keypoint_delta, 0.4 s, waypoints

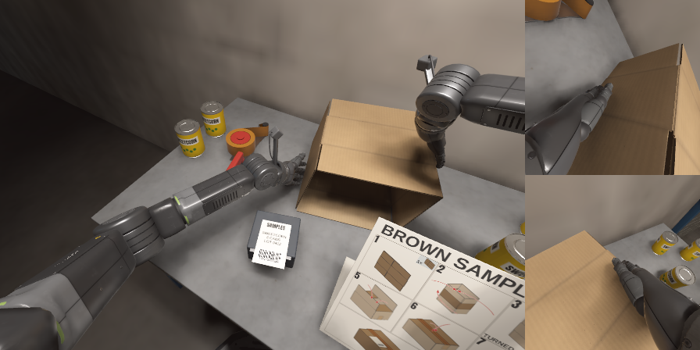R 346 414 450, -32 89 32, 95 31 10, 29, tips 55 104 74, 27 144 96, 4 153 102, -18 144 98, -40 123 84. L 170 533 470, 97 22 -3, 12 -64 -76, 30, tips 55 -104 74, 27 -144 97, 4 -154 101, -19 -144 97, -40 -123 85. Base. Head 5 47. Camera 624, 0 76 65, 100 0 0

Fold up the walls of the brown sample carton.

R421516525521513491515503489t500500500i499498503m500499502r500500501l501495506 L482515507499450502513450490m500501501r500507507l500500500 B500500500
